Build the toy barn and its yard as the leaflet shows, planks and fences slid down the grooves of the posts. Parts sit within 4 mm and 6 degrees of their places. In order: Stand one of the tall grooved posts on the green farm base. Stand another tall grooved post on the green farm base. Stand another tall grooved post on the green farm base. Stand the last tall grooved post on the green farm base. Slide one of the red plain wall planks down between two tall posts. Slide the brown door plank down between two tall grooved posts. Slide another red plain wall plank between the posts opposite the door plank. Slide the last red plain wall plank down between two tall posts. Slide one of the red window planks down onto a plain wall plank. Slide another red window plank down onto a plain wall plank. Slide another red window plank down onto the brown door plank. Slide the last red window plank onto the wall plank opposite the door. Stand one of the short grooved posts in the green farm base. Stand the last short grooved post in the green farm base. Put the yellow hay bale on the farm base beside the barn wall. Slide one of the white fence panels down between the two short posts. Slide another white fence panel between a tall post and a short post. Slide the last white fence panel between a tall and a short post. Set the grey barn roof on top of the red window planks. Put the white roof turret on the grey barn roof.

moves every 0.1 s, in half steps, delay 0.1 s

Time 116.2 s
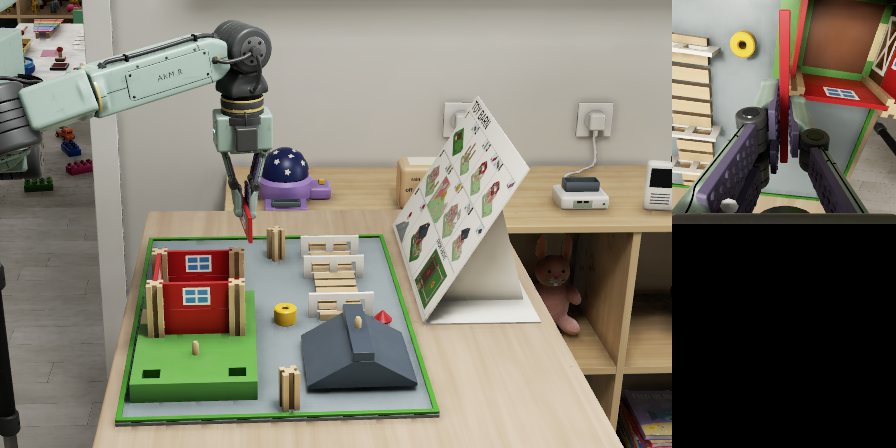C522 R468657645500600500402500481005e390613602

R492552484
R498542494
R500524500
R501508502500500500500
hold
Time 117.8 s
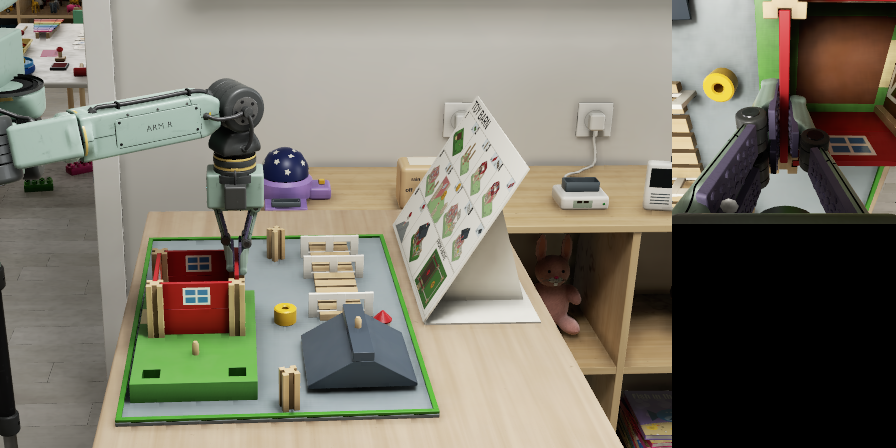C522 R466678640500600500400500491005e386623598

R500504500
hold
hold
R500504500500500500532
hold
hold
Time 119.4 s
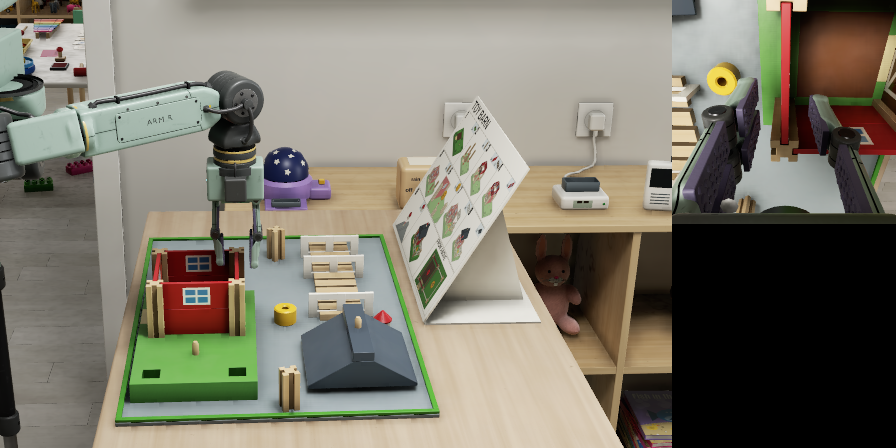C522 R466673642500600500401500489038e387621599

R516492601498474501500e565484525
R518516607500472500500e577498529
R518524611503472501500e580502533
R517522610503472501500e581502539
R518522607500472500500e583504545
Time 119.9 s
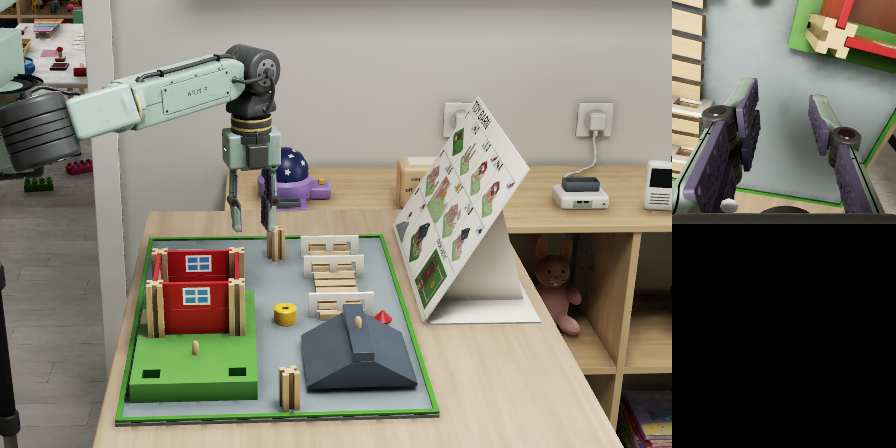C522 R471671669500600500406500467038e406617606

R518524611500472500500e585506553
R518524611502472499500e582508559
R518524607502472499500e577510562
R516526601502474499500e571512564
R512534580502480499500e555518550
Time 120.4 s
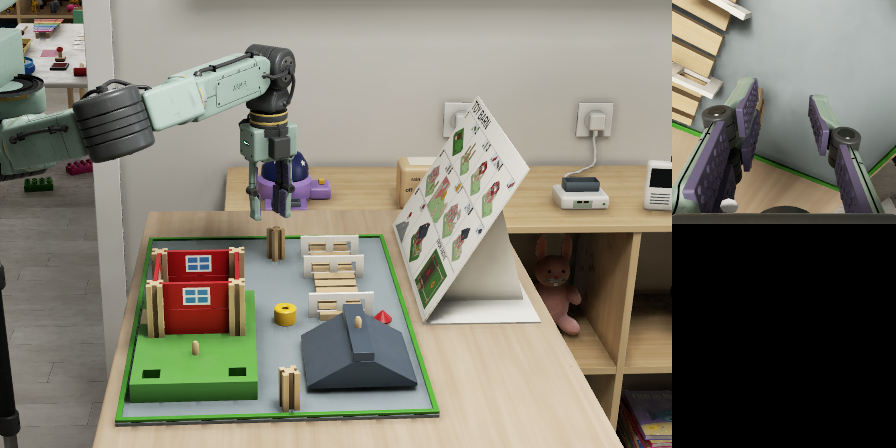C522 R475677698499600499418499443038e428618621

R506542543502488499500e530520526
R503536512
R500518500
hold
hold
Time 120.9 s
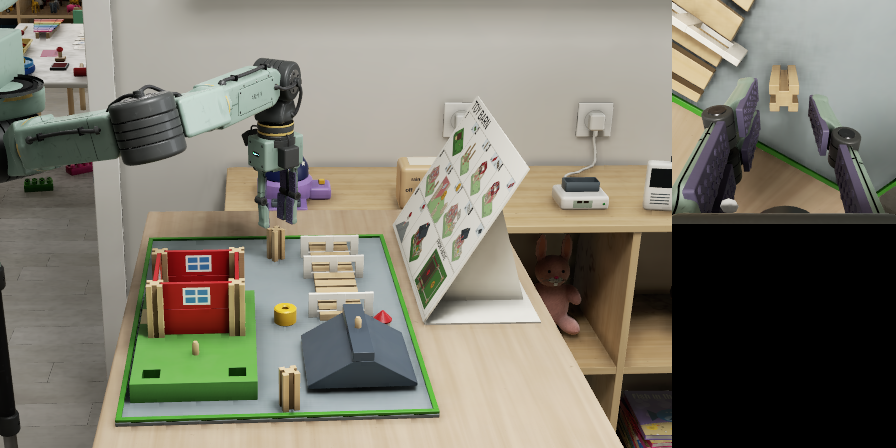C522 R477685709500600500424500435038e436622628

hold
R502520499
R502540499
R500548500
R500540500
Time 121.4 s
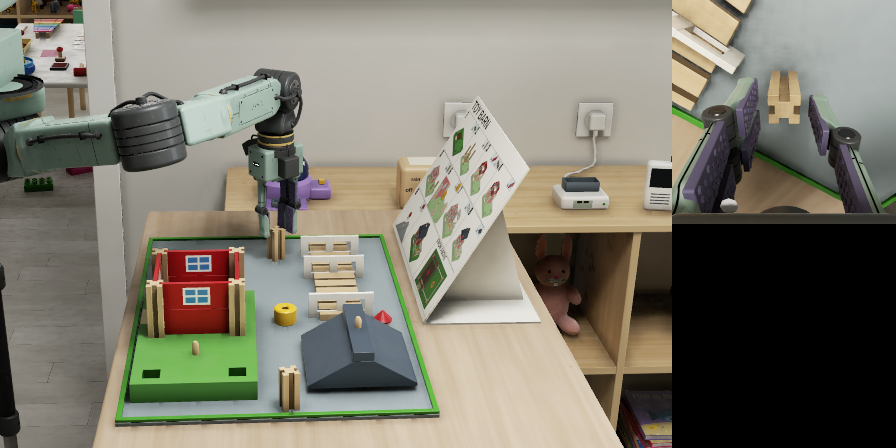C522 R477691709500600500424500435038e437624628

R500526500
hold
hold
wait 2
R500500500500500500462
hold
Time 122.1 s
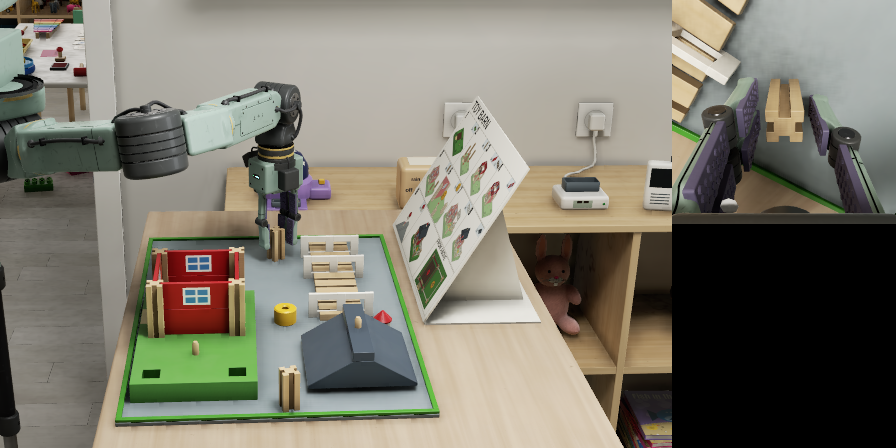C522 R477695709500600500424500435038e437627628

hold
hold
hold
hold
R500496500
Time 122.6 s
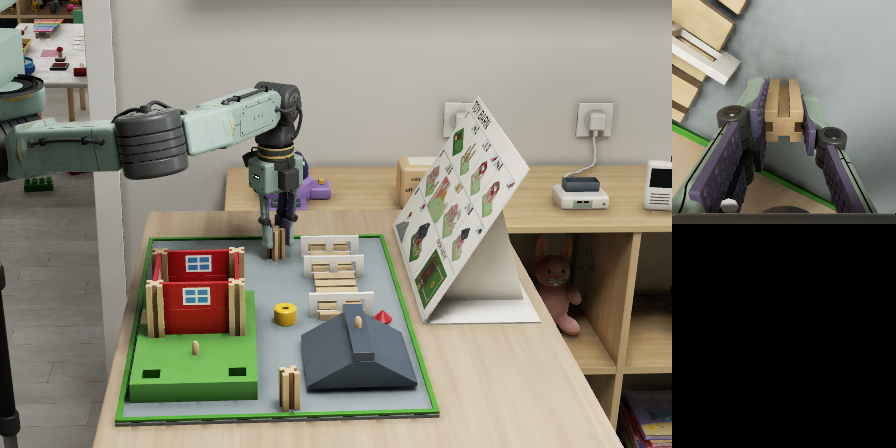C522 R477695709500600500424500435023e437627628

R500478500
R500456500e494474502
R500438500e490464504
R499428498e490466504
R497418492e486464500
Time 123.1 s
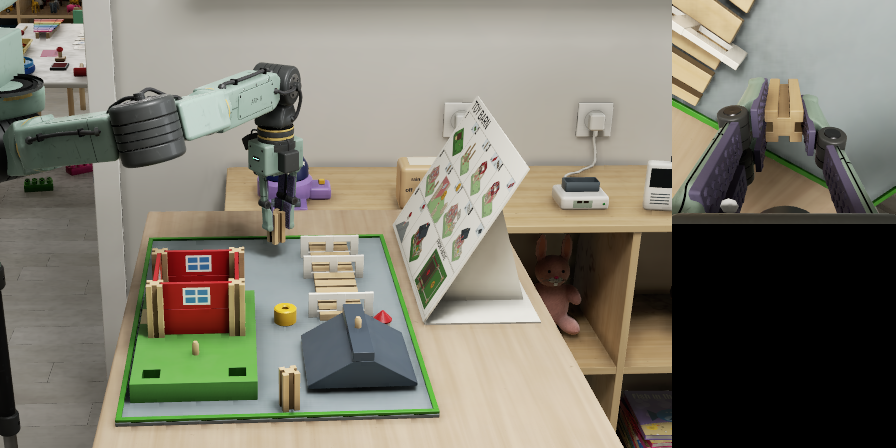C522 R477685709500600500424500435023e436623628

R495408482500496500500e478460495
R489412460500490500500e466468479
R481428436498484501500e452480462
R473450413498480501500e440498443
R469474402498478501500e433512436
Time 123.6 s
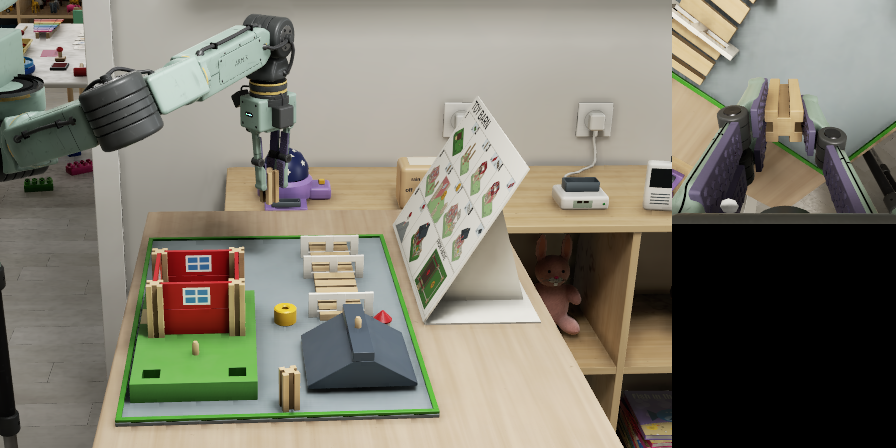C522 R474664698501600500430501429023e428614623

R468492397501476502500e428522434
R467500395499476503500
R467502395498476501500
R468502393498476501500e411516449
R468502393498476501500e403498459
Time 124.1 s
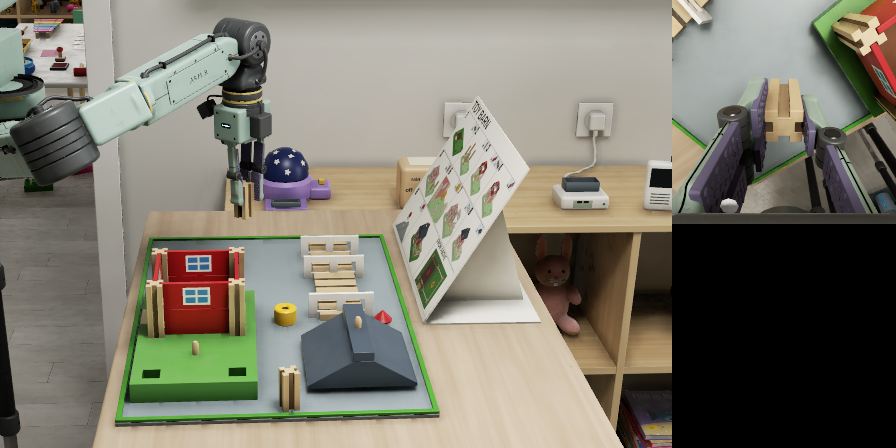C522 R465661670500600501447501415023e408621606

R467500395498476501500e408504466
R467500395498476501500e406498474
R469502394500476500500e407498480
R467500395500476500500e408488489
R467500395498476501500e419498492
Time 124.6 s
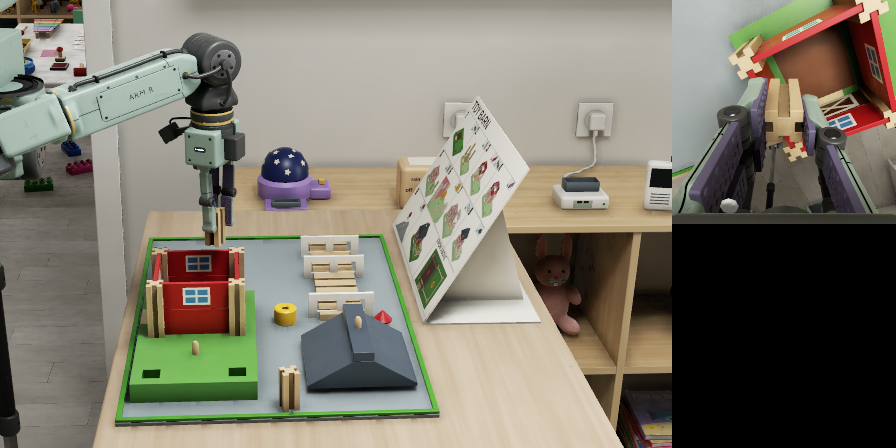C522 R456662642500600501467501406023e383621598

R467500395498476501500e427498496
R468500397498476501500e432496500
R467500395497476499500e439504501
R468502397499476498500e446502504
R468510397500476500500e452496507
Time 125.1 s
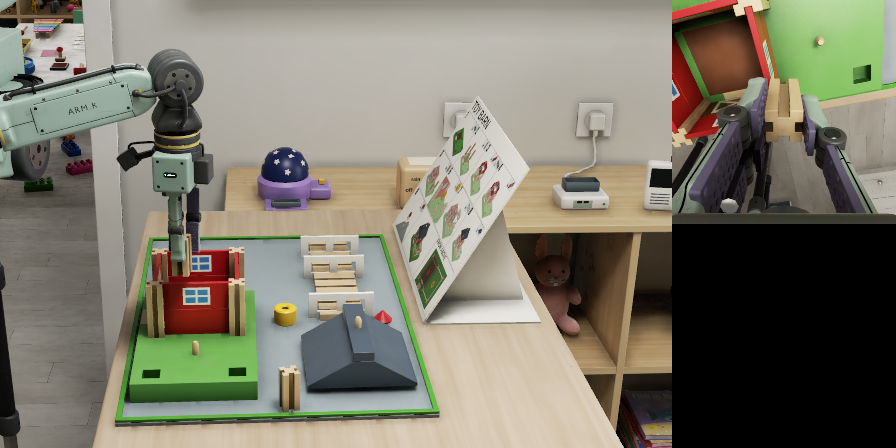C522 R447662614500600500489500401023e362621597

R470522400498476501500e462508503
R474546414498480501500e469532496
R481570432498484501500e476548492
R487586456497490499500e479550492
R495582482e487542494
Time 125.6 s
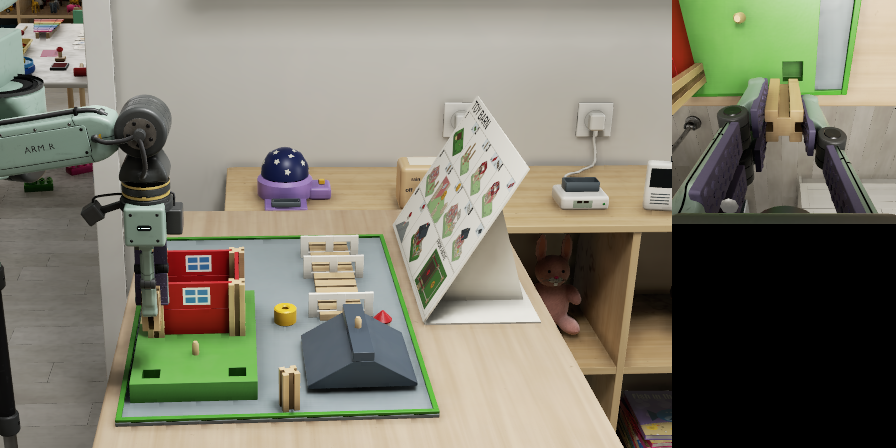C522 R440673591499600501507501400023e352627597

R500568496500498500500e492534495
R500546500
R500524500
hold
R501500502
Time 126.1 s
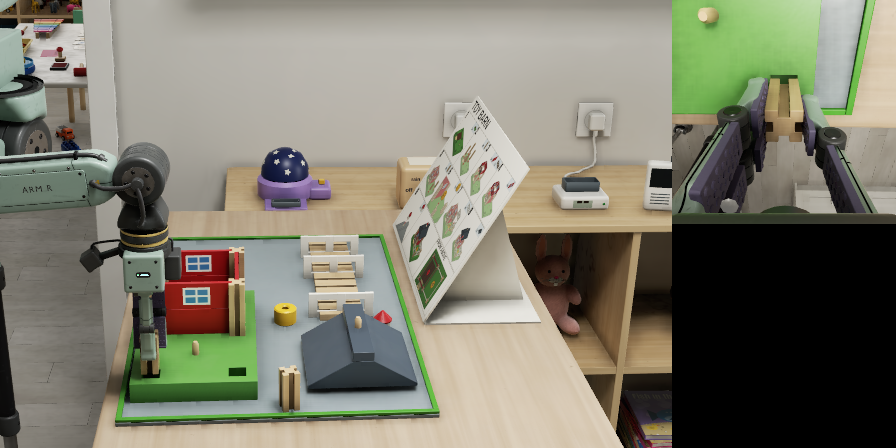C522 R440687589499600500508500400023e351635595

hold
hold
R500506500
R501512502
R501518502
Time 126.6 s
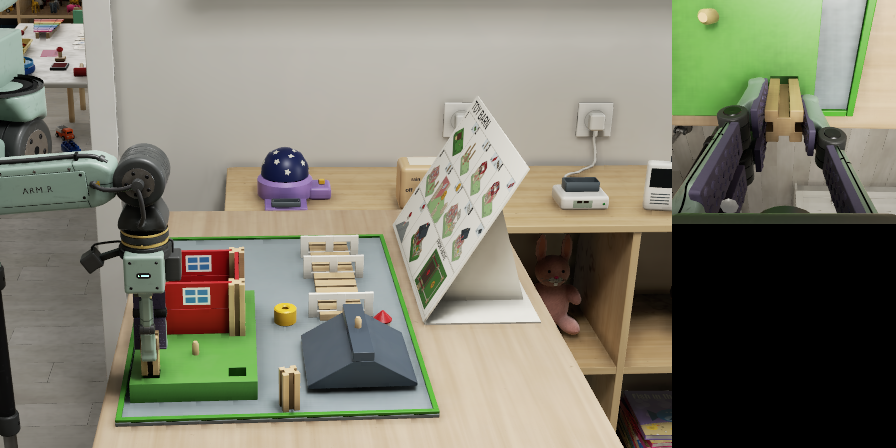C522 R440687589499600500508500400023e351635595

R500520500
R500520500
R500518500500500500500
R500512500
hold
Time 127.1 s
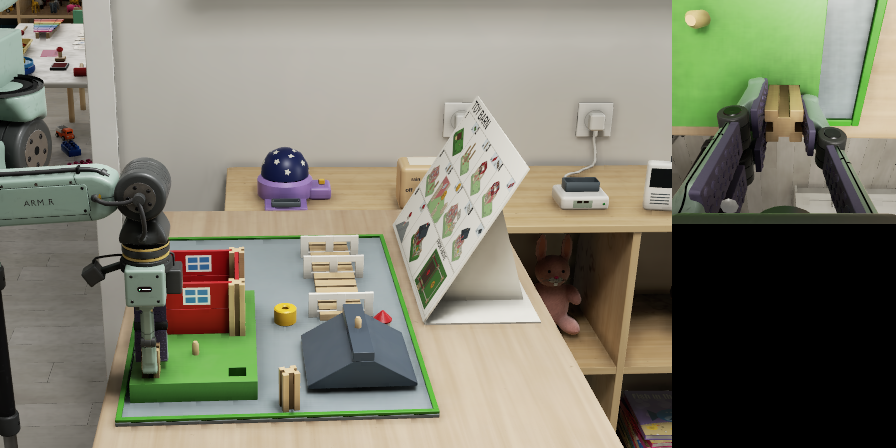C522 R440692589499600500509500400023e350638595

hold
R500504500500500500515
hold
hold
hold
hold
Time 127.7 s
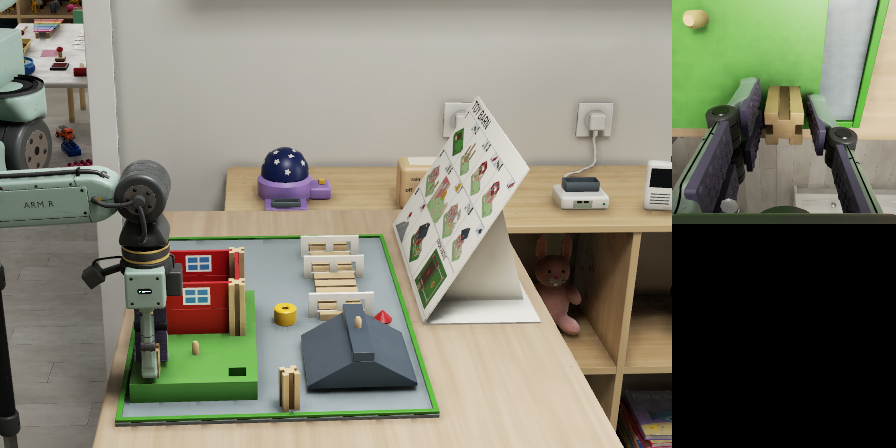C522 R440693589500600500509500400038e350639595

hold
R500488500
R500468500
R500450500e502470503
R500440500e505464504
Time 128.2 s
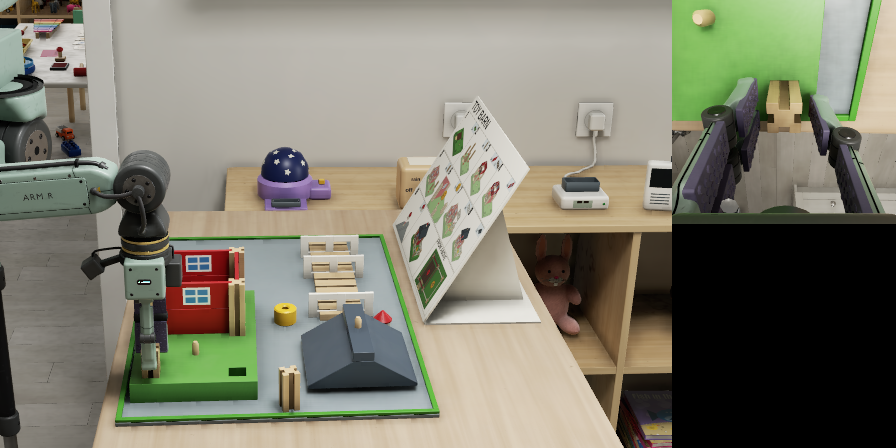C522 R440688589500600500509500400038e350637595

R518436498500498500500e524464501
R545444493500494500500e550470497
R572462487500490500500e577480494
R592484485500486500500e591490495
R598500483500486500500e598500498
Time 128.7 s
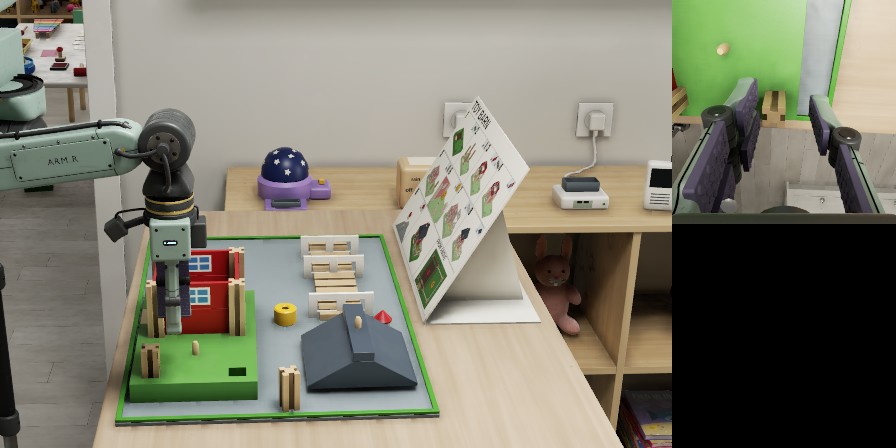C522 R451674587500600500514500401038e360629595

R601504484500486500500e599502504
R603506483499486498500e605504509
R601506481497486499500e601506517
R595516483497486499500e594510521
R583536486499488498500e579516521
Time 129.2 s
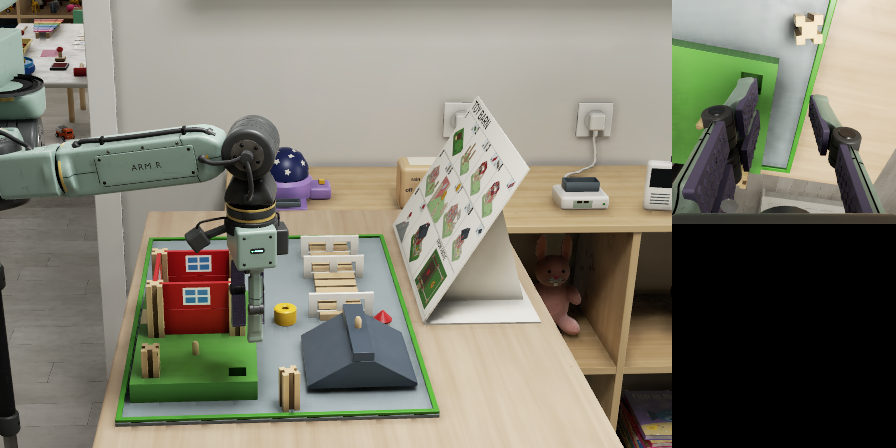C522 R479675583499600501527501404038e388629597

R557550490499492498500
R529550494
R508536497
R500518500
hold
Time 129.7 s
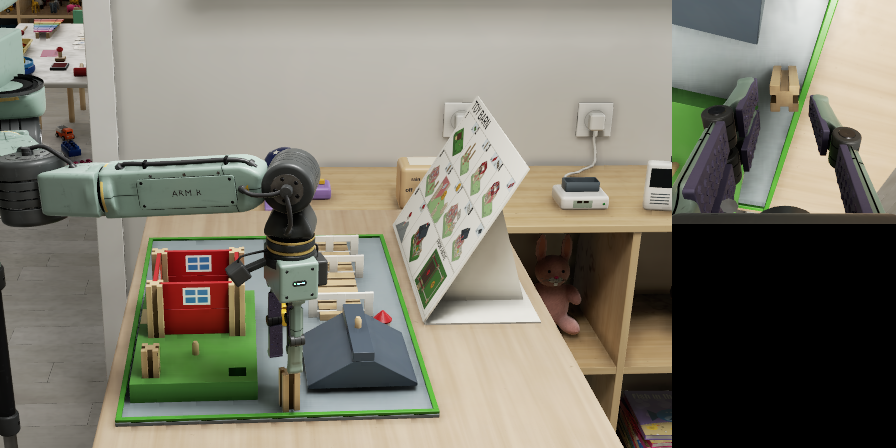C522 R489685581499600501532501405038e401635600

hold
R499522498
R499542498
R500550500
R500542500
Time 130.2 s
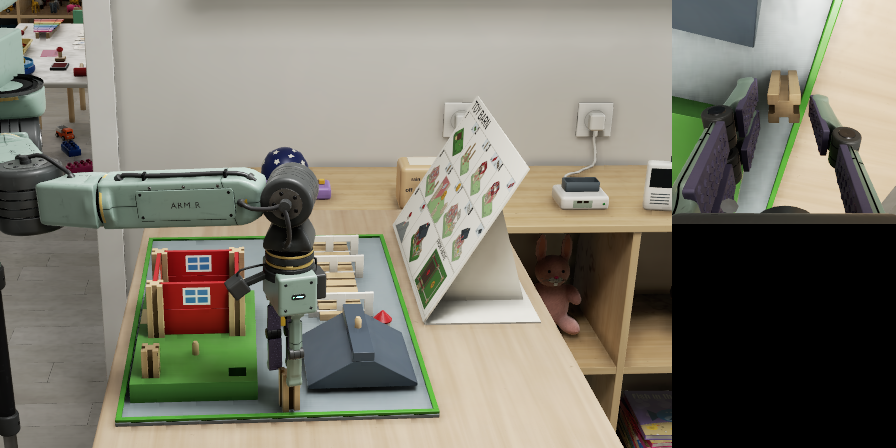C522 R489691581500600500532500405038e401637599

R500526500
R500508500
hold
hold
hold
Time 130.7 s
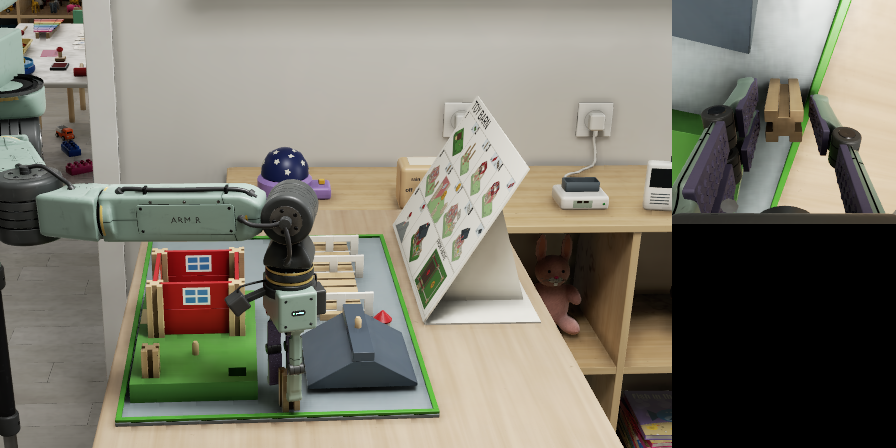C522 R489696581500600500532500405038e400641599

R500500500500498500462
hold
hold
hold
hold
hold
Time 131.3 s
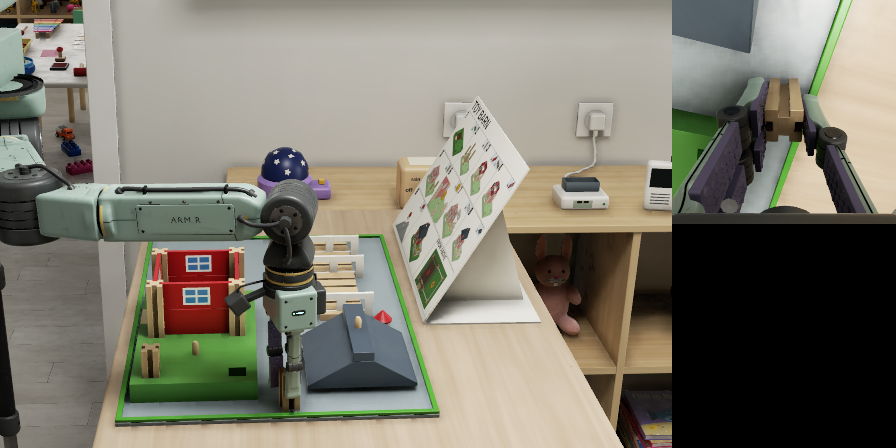C522 R488696581500600500533500405024e400641599

R500496500
R500478500e497482502
R498454501500502500500e495472503
R484430508500506500500e486462500
R465422520500512500500e465462494
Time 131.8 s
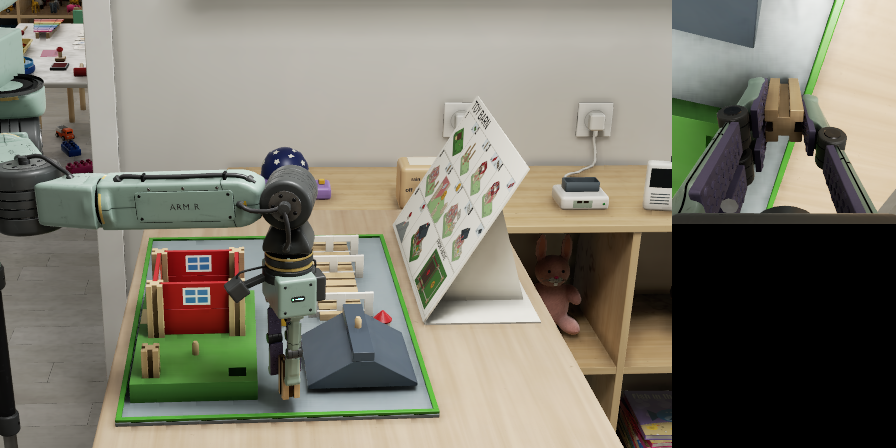C522 R488689581500600500531500405023e400637599

R440434536500522500500e435464487
R422456545501530502500e417474484
R428500540501526502500e427496485
R448536530503520501500e445514487
R473552517
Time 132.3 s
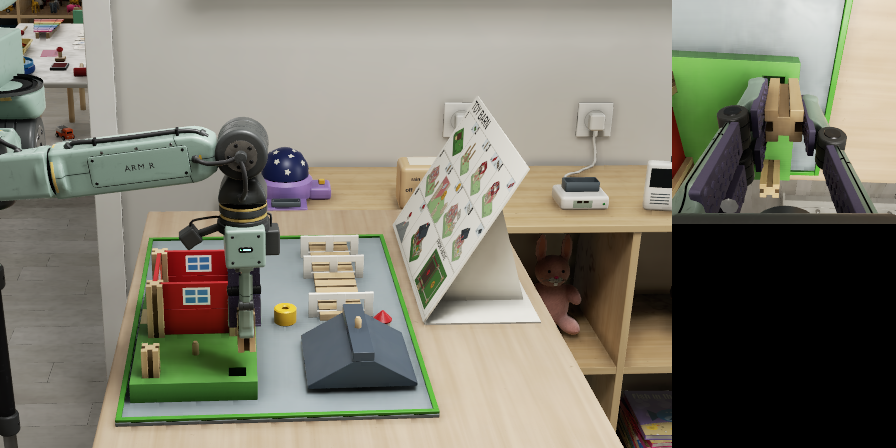C522 R472679591500600499512499401023e384630596

R490546506501504502500
R498526501
hold
hold
hold
R502506499
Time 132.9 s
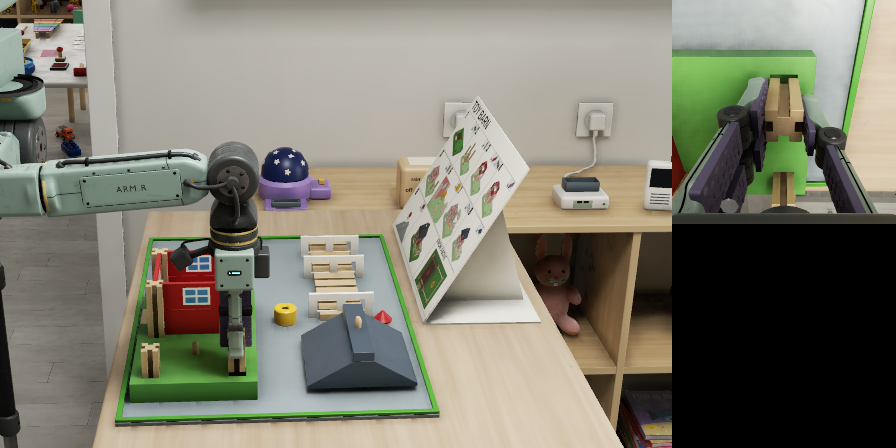C522 R470687592500600500508500400023e380634594

R502512499
R501518502
R501520502
R500522500
R500520500
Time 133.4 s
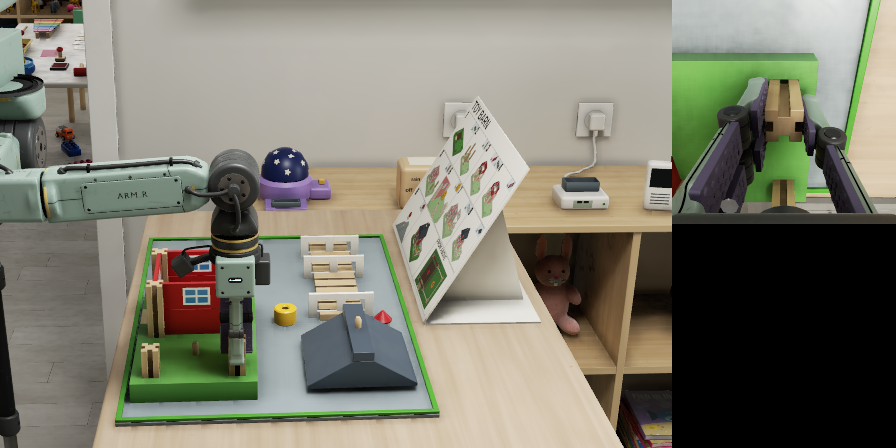C522 R470690592500600500508500400023e380636594

hold
hold
R500504500500500500527
hold
hold
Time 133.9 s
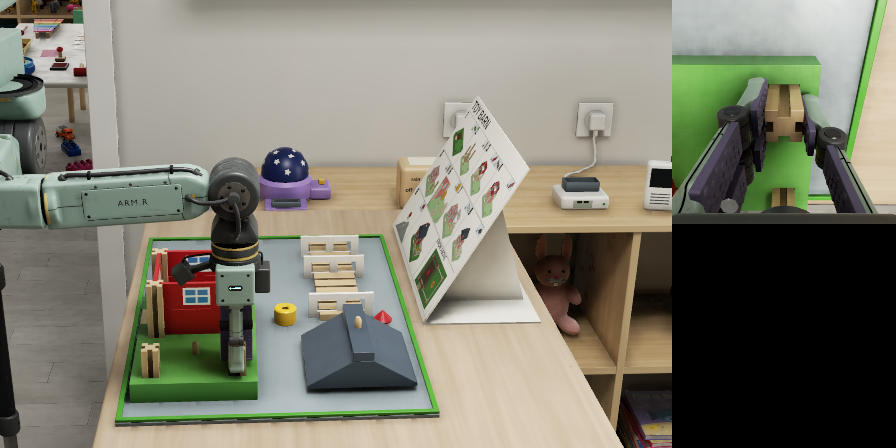C522 R470692592500600500508500400025e380638594

hold
hold
hold
R500496500
R500476500e504482502
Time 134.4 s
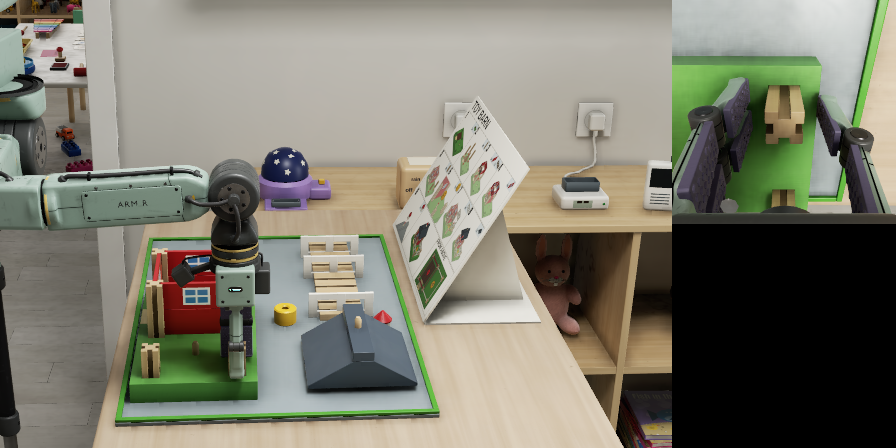C522 R470693592500600500508500400050e380638594

R500454500e502474503
R501430502500498500500e506466506
R502416506500496500500e505456508
R506410517500486500500e512454511
R508414531500476500500e516460511
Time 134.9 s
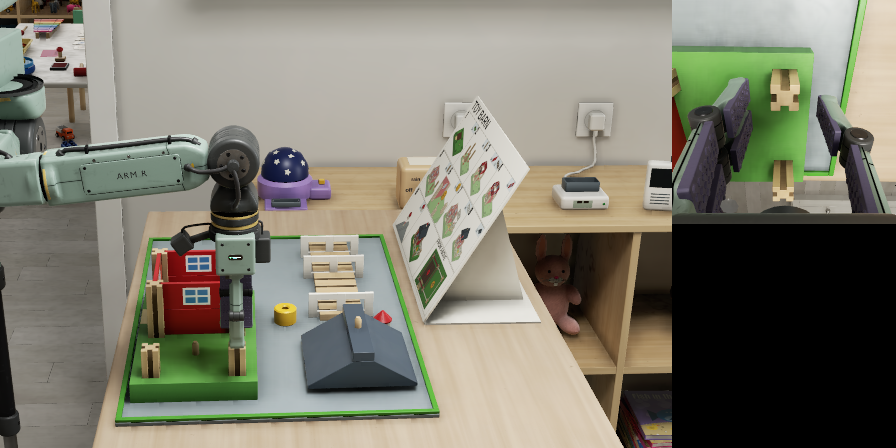C522 R470679592500600500510500400050e380630595

R509446541501468502500e517476508
R513476546501464502500e518490505
R515500550500462500500e518502503
R515508550500462500500e515506502
R512510549500462500500
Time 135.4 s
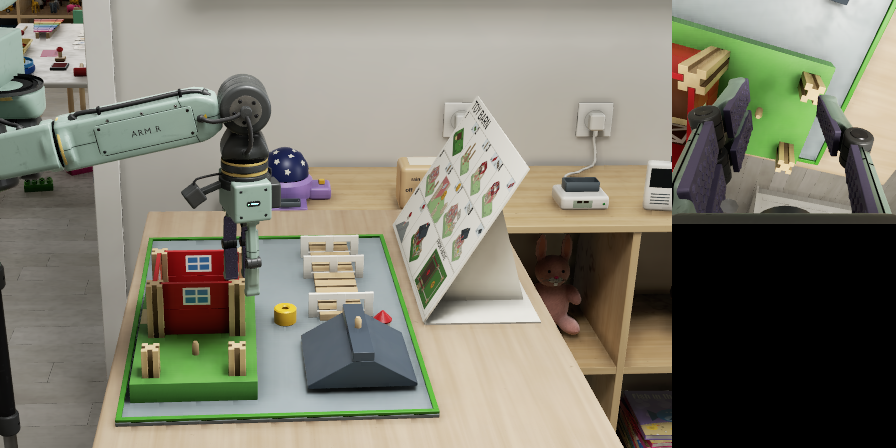C522 R473666603500600500538500407050e385625597

R513510551500460500500
R513510551500460500500
R514508548500462500500
R515508550502462499500e524508504
R513508551503462501500e522504505
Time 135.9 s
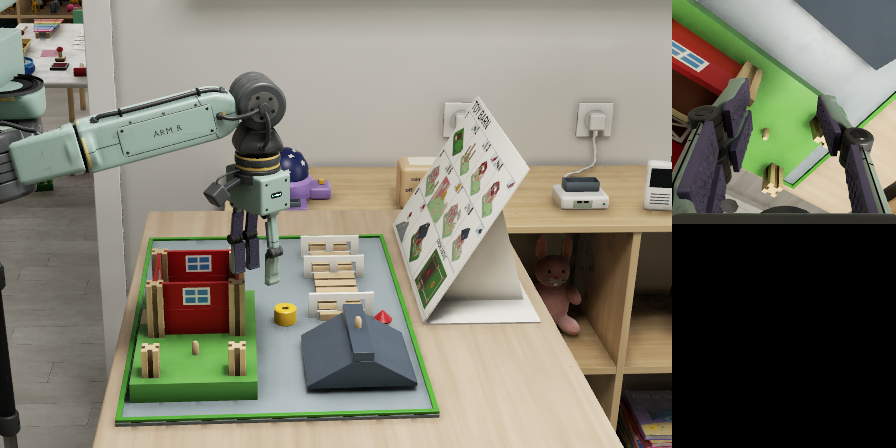C522 R476669617500600499568499427050e390627598

R512510549501462502500e525506506
R514510548500462500500e525508506
R514508548500462500500e526506507
R513508551500462500500
R513508551500462500500
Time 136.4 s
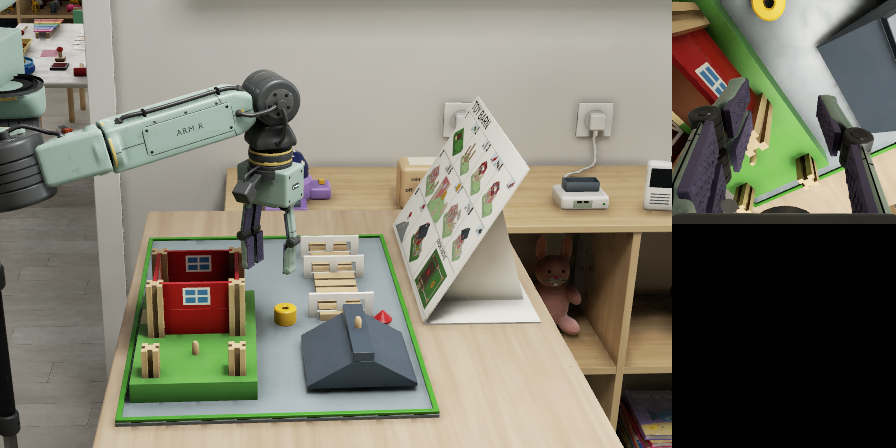C522 R480671630500600500590500456050e397629599

R513512551502462499500
R512524549502462499500
R513542546500464500500e526518507
R510568534500474500500e518530503
R504586521500484500500e508542497
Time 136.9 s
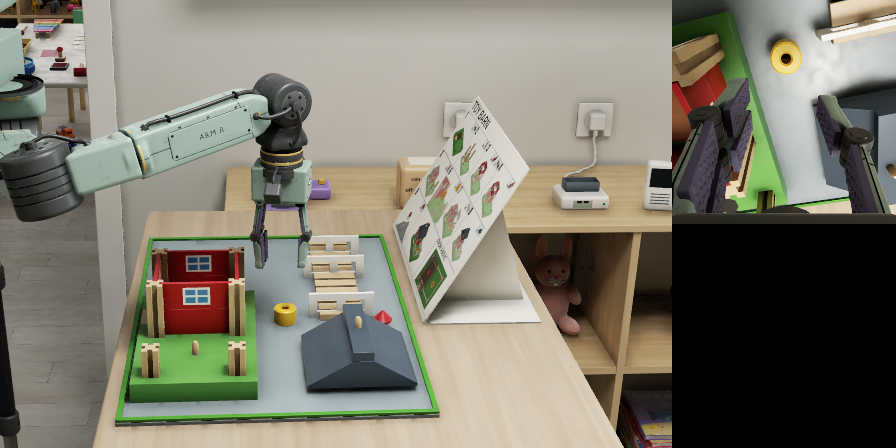C522 R484677643500600500599500490050e405633602

R503576508e502540496
R501550502e498524497
R500524500e499512498
R499508498500500500500
hold
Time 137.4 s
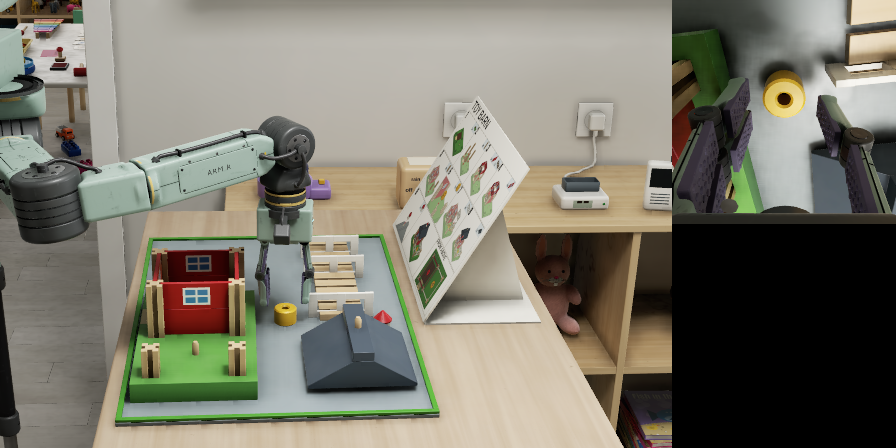C522 R484693646500600500600500497050e406641601

hold
R500516500
R500532500
R500536500
R500532500
